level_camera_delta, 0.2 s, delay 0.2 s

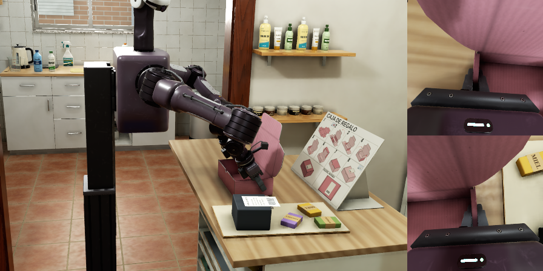R 244 664 1580, 53 84 13, 24 0 -97, 9. L 192 664 1799, 53 84 13, 23 0 -97, 9. Base. Camera 1583, 1 29 96, 100 -4 0

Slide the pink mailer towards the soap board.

R553501531500500500497 L553500531500500500497 B500500500
